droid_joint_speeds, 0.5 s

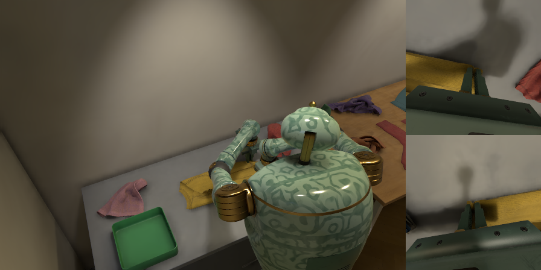R joints 82 21 -90 111 106 -110 118, 406 -36 17, 0 0 -100, -13 99 0, 9. L joints 70 -2 -57 64 91 -127 -75, 560 -11 17, 0 0 -100, 14 -99 0, 7. Torso joints 239. Base. Camera -498 451 1152, 75 -16 -64, -26 -96 -6

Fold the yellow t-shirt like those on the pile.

[0.11, -0.04, -0.02, 0.03, 0.11, -0.05, 0.10, 0.92, 0.02, 0.07, 0.02, 0.15, 0.11, -0.08, 0.09, 0.95, 0.000, 0.000, 0.000, 0.000]
